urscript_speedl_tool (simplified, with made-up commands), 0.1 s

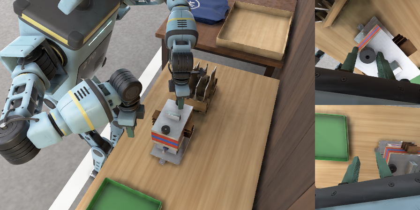R -100 733 515, -1 100 0, 13 0 99, 36. L 72 816 702, 0 100 0, 11 0 -99, 41. Base. Camera 1005, -2 77 64, 100 2 0

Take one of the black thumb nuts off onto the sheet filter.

right: speedl(in_tool([0.000, 0.000, 0.000, 0.00, 0.00, 0.00]), a=5)
right: rq_move(173)
left: speedl(in_tool([0.000, 0.000, 0.000, -0.02, -0.02, 2.19]), a=5)
left: rq_move(160)
set_base([0.000, 0.000, 0.00])
